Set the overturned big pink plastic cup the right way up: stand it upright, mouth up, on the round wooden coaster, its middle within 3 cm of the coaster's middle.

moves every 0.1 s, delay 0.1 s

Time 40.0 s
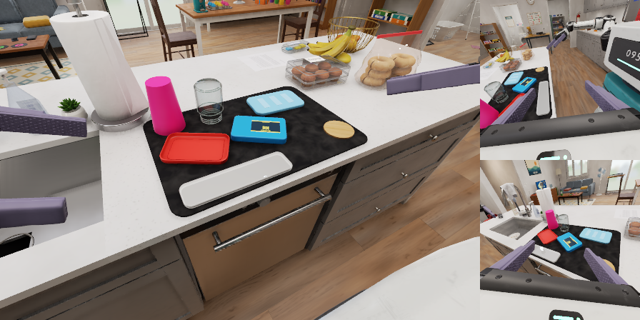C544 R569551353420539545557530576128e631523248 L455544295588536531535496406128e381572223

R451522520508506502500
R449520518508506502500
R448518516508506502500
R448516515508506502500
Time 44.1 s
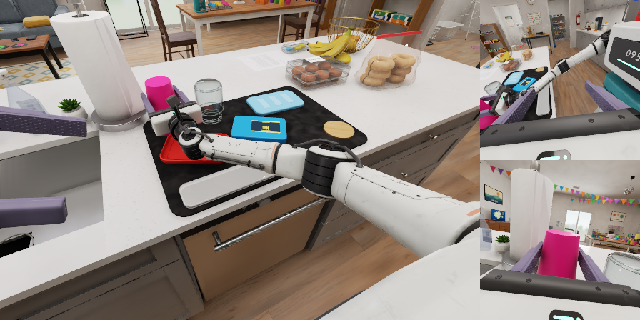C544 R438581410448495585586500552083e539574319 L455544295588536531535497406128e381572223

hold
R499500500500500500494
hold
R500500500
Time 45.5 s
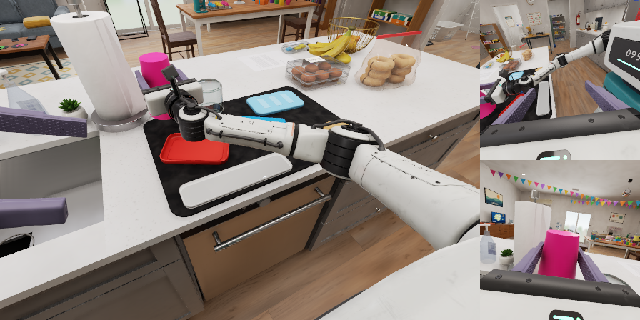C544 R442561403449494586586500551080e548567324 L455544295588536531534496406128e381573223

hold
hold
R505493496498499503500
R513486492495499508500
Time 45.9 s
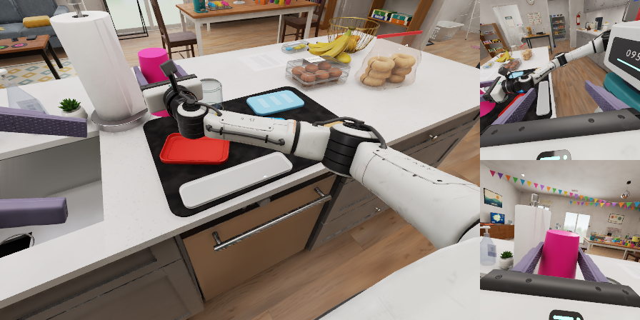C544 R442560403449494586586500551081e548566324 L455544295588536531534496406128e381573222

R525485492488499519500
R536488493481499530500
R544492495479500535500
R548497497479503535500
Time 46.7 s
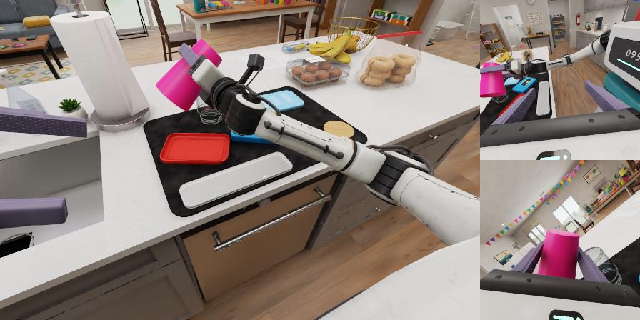C544 R475554398457496590551581528081e573579316 L455544295588536531534496406128e381573223

R559511503486508532500e531515477
R559513504487508532500
R559514504489508532500
R558515504490508532500
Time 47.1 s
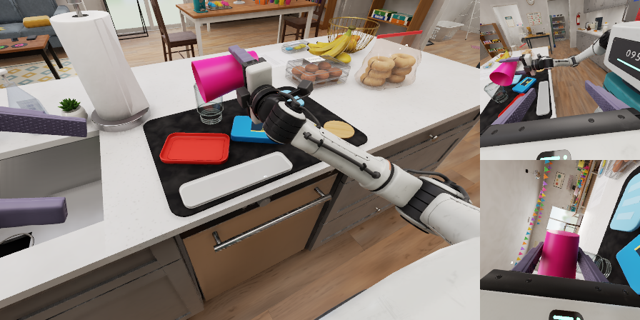C544 R500558399468498595507600504081e586585306 L455544295588536531534496406128e381572223

R558516504490508532500
R558517505491508532500
R558517505492508532500
R557518504493508533500
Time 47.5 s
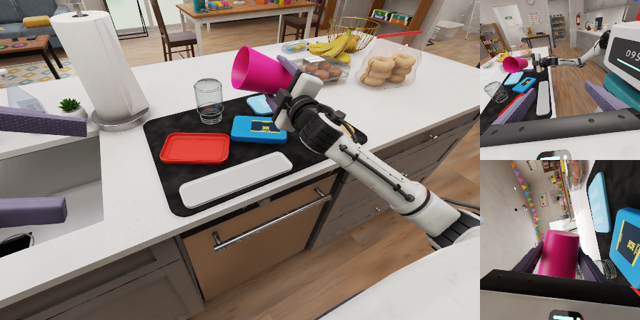C544 R526565401479499598458591492081e596591292 L455544295588536531534496406128e381572223

R556519504494509534500
R555520505495510535500
R554520505496510536500
R553520504497509537500
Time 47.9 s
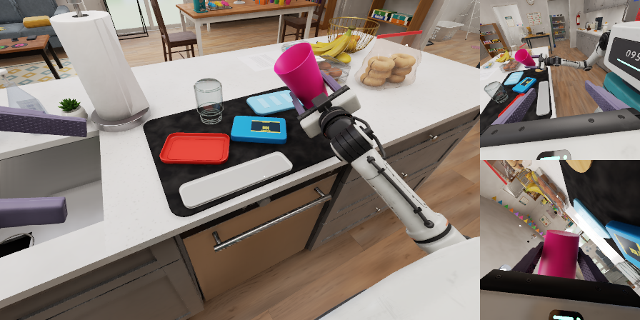C544 R551573402491501600418556492081e595600277 L455544295588536531534496406128e381572223

R553522504499509536500
R551525503500509531500
R540527502500506519500
R527528501500503507500
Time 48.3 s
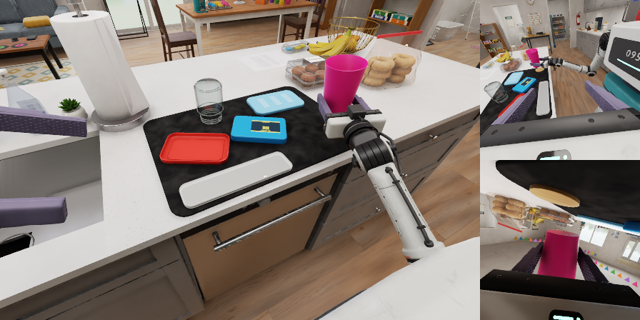C544 R574583404504501600400506504081e587608268 L455544295588536531534496406128e381572223

R514525501
R504521500
R500514499
R499508499
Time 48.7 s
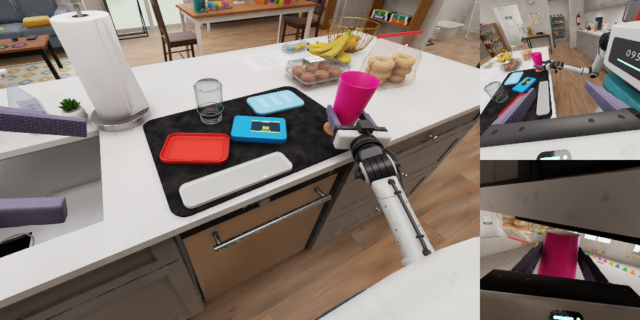C544 R581594404506502600400499506081e584610264 L455544295588536531534496406128e381572223

R499504500499500500500
hold
R500501500
hold
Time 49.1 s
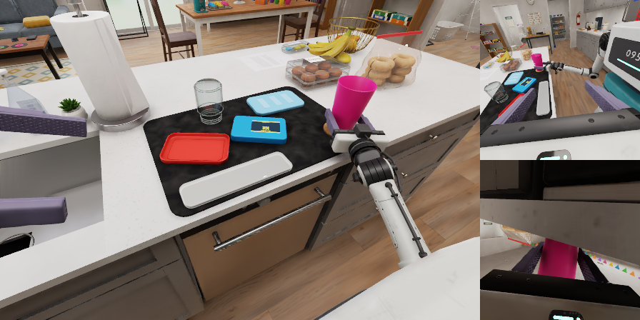C544 R581596404506502600400500506081e584610263 L455544295588536531534497406128e381572223

R500501500500500500540
R500501500500500500540
R500501500500500501540
R500501500500500501540
R500499500500500500522
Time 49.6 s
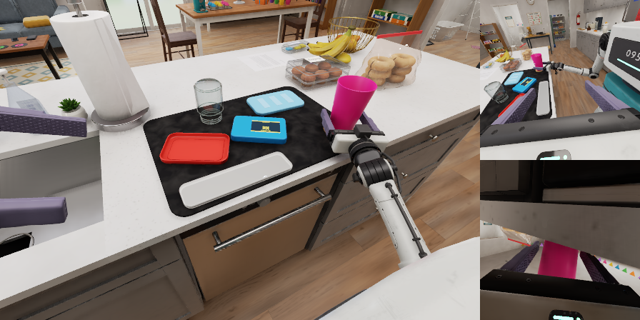C544 R581596404506502600400499506116e583610263 L455544295588536531534496406128e381572223

hold
hold
hold
R500499499
R500497493
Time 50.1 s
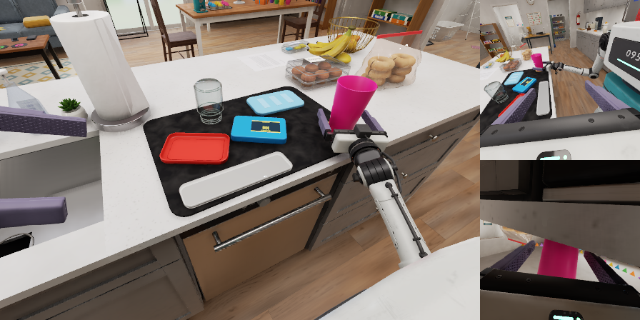C544 R581596404506502600400500506128e584610263 L455544295588536531534496406128e381572223

R500495484
R498488472
R498482463
R498478460
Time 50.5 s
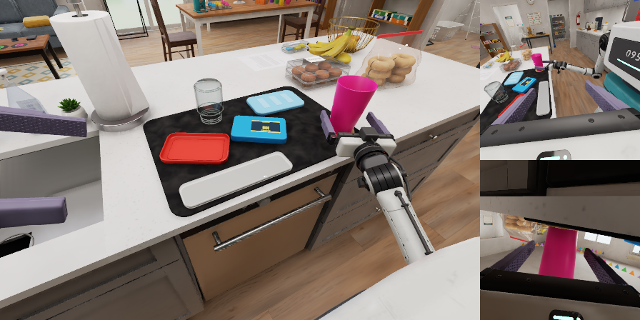C544 R581592395506502600400500506128e585610257 L455544295588536531534496406128e381572223

R498478462
R498481470
R499485479
R499492489
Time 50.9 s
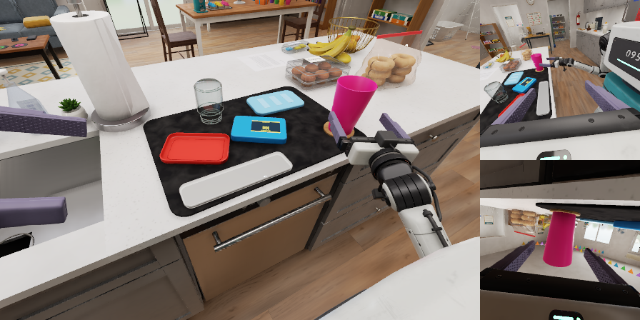C544 R580583380506503600400500506128e588609244 L455544295588536531534496406128e381572223

hold
R500500500
hold
hold
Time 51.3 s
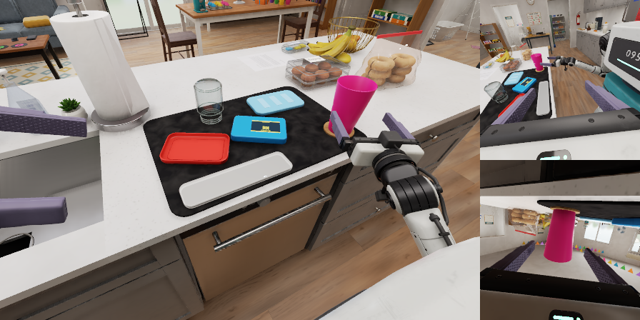C544 R580582378506502600400500506128e589608242 L455544295588536531534496406128e381572223

hold
hold
hold
hold
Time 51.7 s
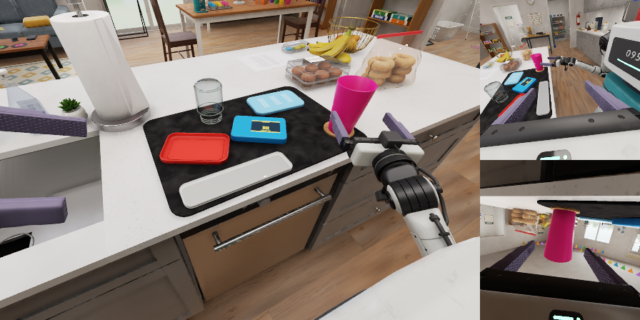C544 R580582378506502600400500506128e589608242 L455544295588536531534496406128e381572223

hold
hold
hold
hold
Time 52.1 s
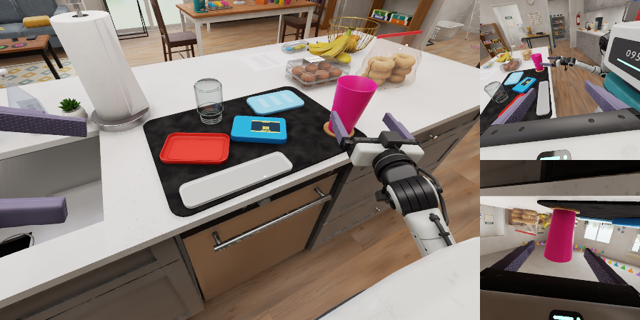C544 R580582378506502600400500506128e589608242 L455544295588536531534496406128e381572223

done
